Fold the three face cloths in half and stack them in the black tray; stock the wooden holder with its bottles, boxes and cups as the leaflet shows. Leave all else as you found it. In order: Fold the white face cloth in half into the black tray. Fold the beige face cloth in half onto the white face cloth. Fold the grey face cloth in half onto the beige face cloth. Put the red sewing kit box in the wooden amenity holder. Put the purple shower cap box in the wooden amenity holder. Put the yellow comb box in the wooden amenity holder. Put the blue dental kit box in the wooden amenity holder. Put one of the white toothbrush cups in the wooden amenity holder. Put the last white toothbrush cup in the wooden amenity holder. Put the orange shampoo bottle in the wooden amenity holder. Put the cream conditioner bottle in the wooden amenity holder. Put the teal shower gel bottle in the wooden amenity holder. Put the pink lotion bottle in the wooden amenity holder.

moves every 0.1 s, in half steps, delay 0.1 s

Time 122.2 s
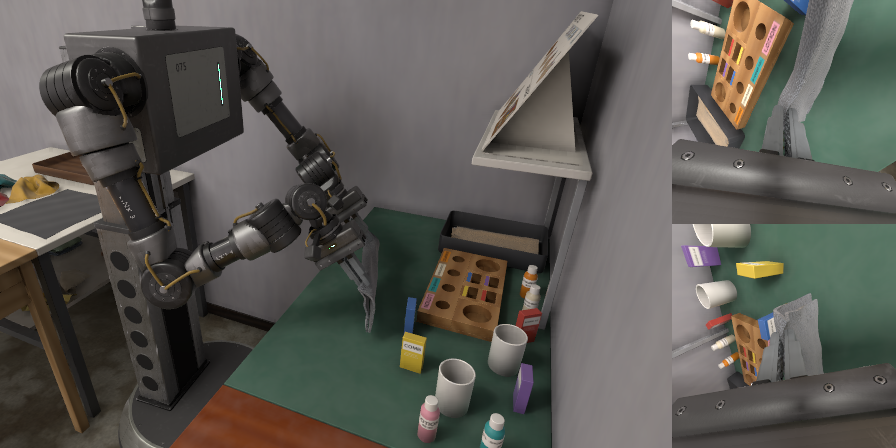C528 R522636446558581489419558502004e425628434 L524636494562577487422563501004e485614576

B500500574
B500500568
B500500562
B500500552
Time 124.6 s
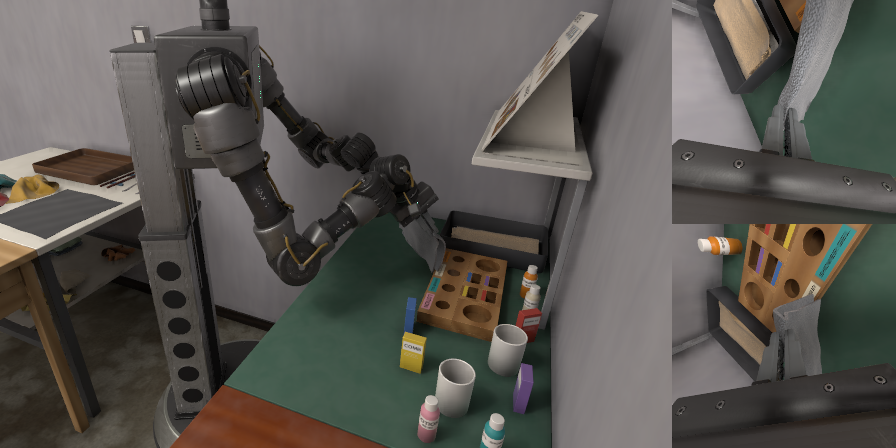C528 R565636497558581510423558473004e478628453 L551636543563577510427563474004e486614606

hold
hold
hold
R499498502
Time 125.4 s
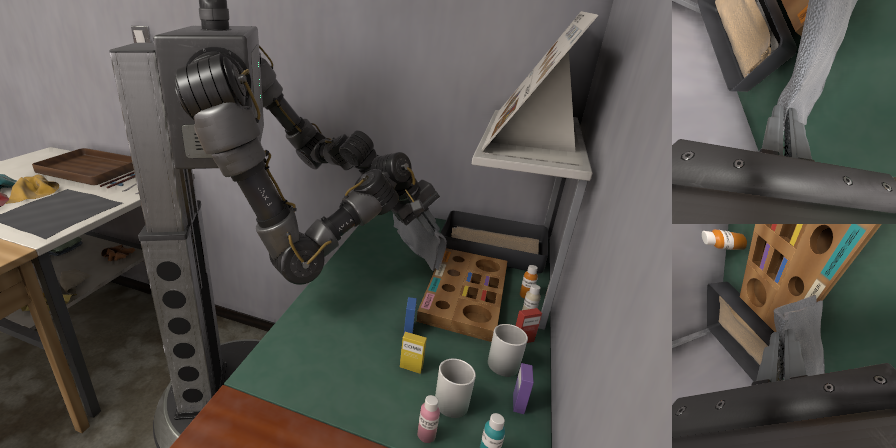C528 R567635500558581509427557463004e481626453 L549634544562578505428559463004e482616606

R512490521488486499500 L488490506478488499500
R513492519487486498500 L488490506478488499500
R515492520488484499500 L487492505480488498500
R515492520487484498500 L487492505481488499500
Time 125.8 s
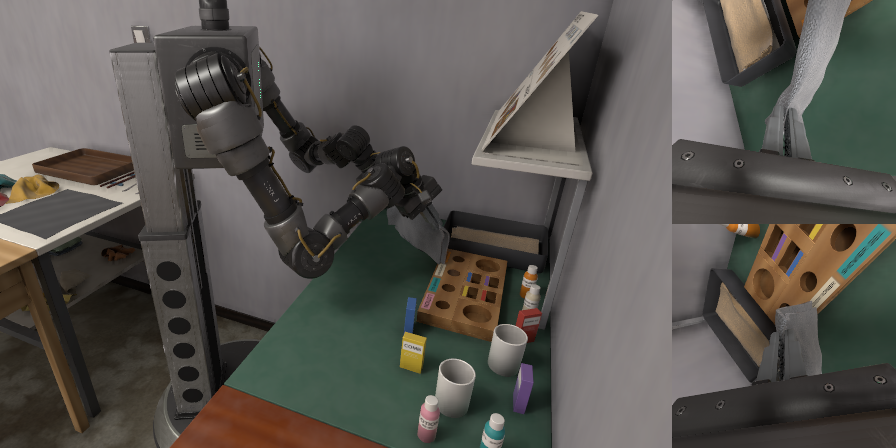C528 R570633504558581508431554452004e486624455 L547633545562578499432554450004e477619608

R514492522488484499500 L488490504480488501500
R513490519487486498500 L489490502478488499500
R512492521487486498500 L487490501478488499500
R514492522487486498500 L488490504478488499500
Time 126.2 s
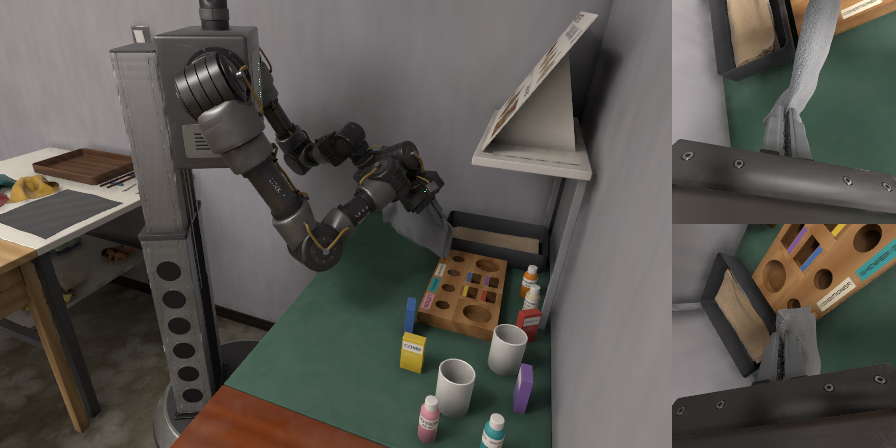C528 R573631508558581507437550441004e491621457 L544631545563578493437546437004e472622607

R514492522488484499500 L489490502478488499500
R514490522487484498500 L489490502480488501500
R513492524487486498500 L489490502480488501500
R511492522487486498500 L489492502480488501500
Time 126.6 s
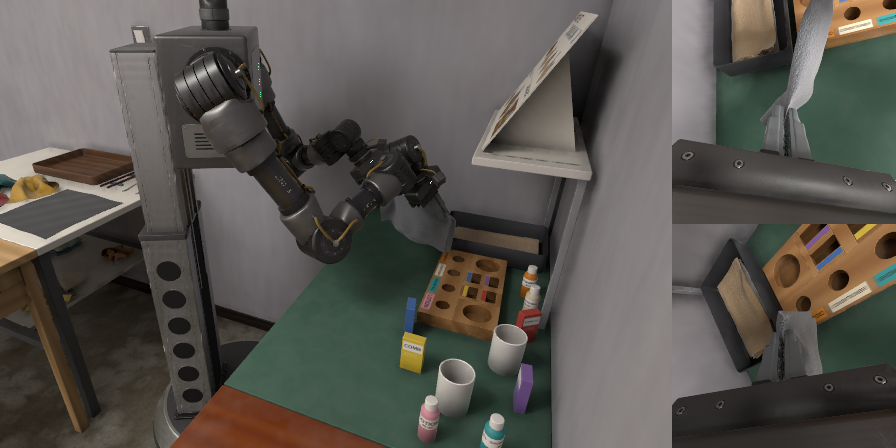C528 R576630514558581505445544429004e496618460 L542629546563576486443534425004e466625605

R511492522487484498500 L490490503478488499500
R511490522487484498500 L490490500478488499500
R511492522487486498500 L490490500480490498500
R511492522487486498500 L492490501481488499500
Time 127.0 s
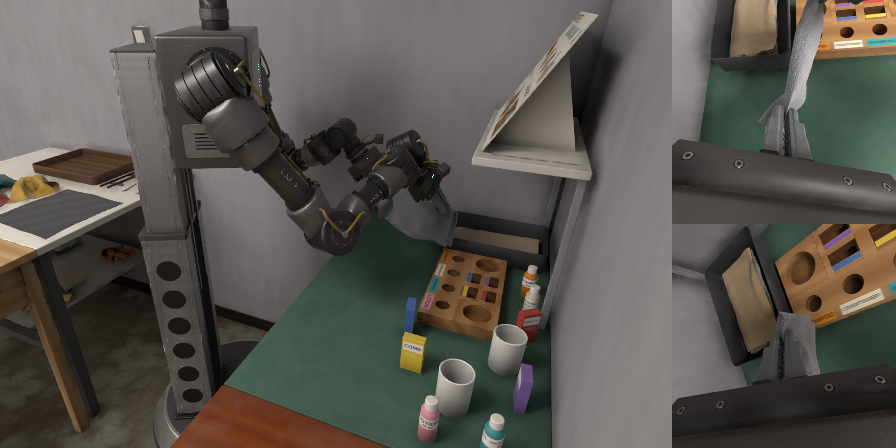C528 R577628518558581504452539421004e500615463 L540627546565574481448524418004e459628601

R510492524487486498500 L492490501478488499500
R511492522488486499500 L493490503480490501500
R508496513 L494494501487494501500
R503498502497496498500 L497496500496496499500
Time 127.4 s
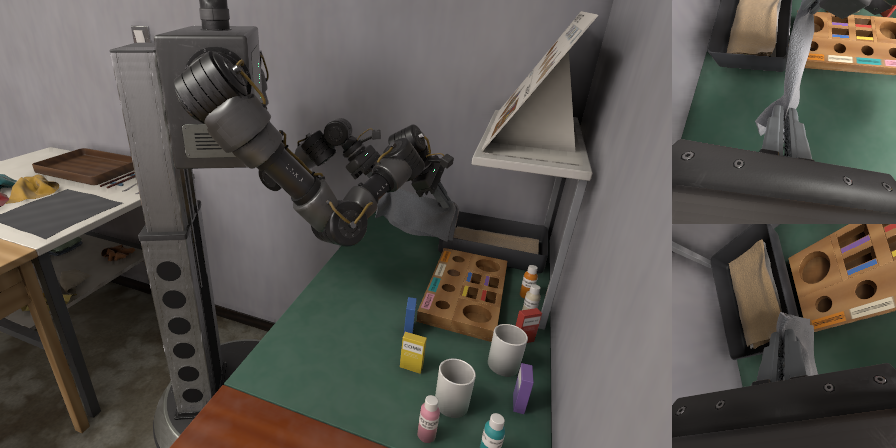C528 R579627522558581504460533415004e503612467 L539625546566571476454513412004e453631594

hold
R503500500498500499500
hold
hold
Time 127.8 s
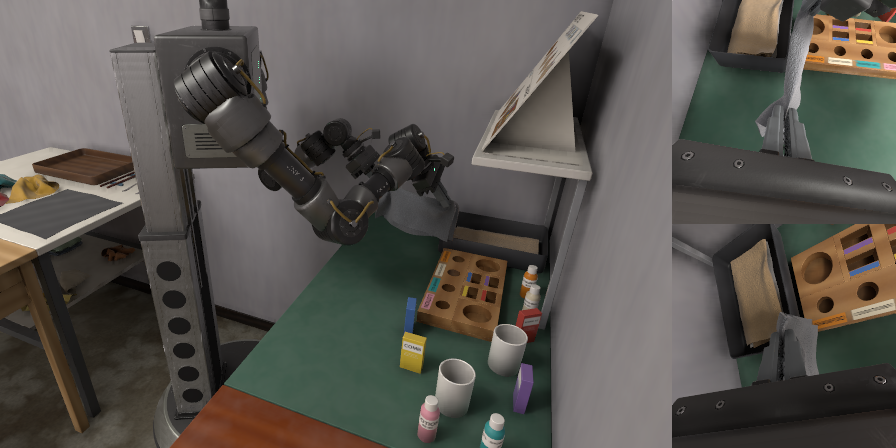C528 R579627523559581504460532414004e504612466 L539625546566571476455512412004e453631595

hold
hold
hold
hold
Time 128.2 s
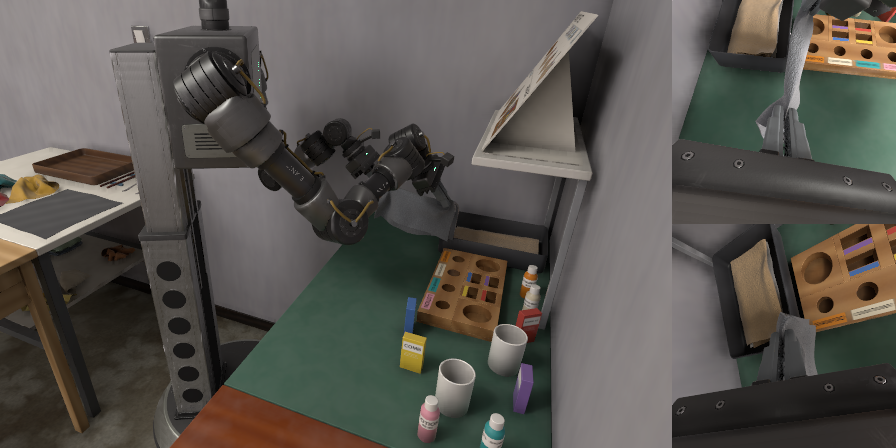C528 R579627523559581504460532414004e504612466 L539625546566571476455512412004e453631595

hold
hold
hold
hold
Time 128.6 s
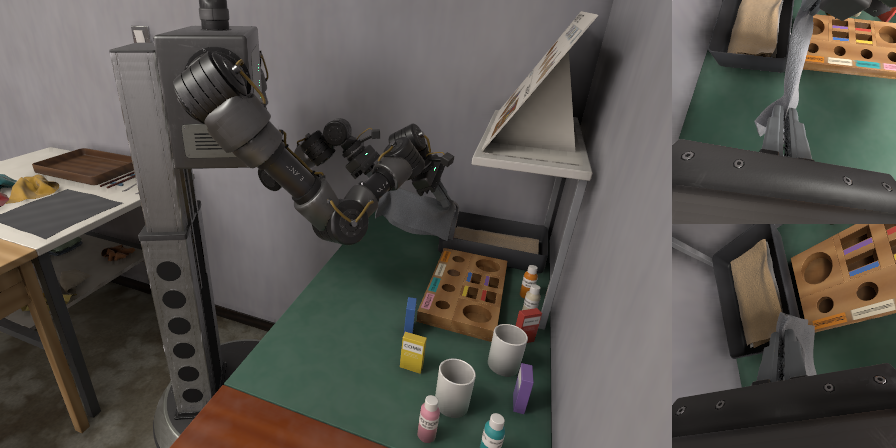C528 R579627523559581504460532414004e504612466 L539625546566571476455512412004e453631595

hold
hold
hold
hold
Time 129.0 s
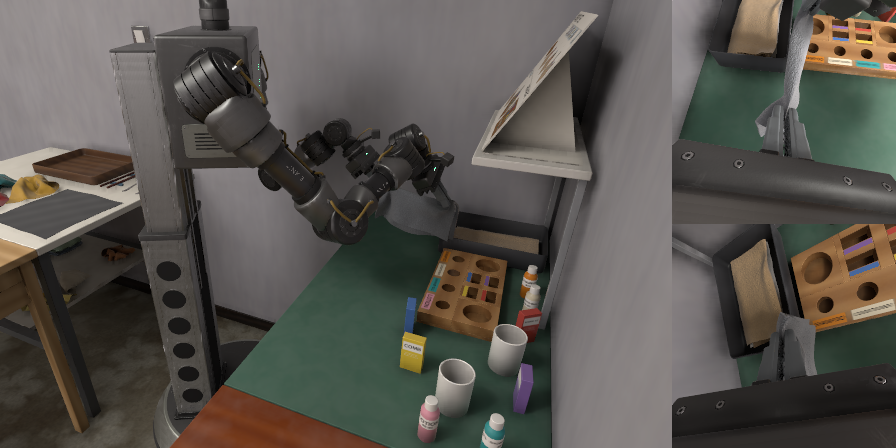C528 R579627523559581504460532414004e504612466 L539625546566571476455512412004e453631595

hold
hold
hold
hold
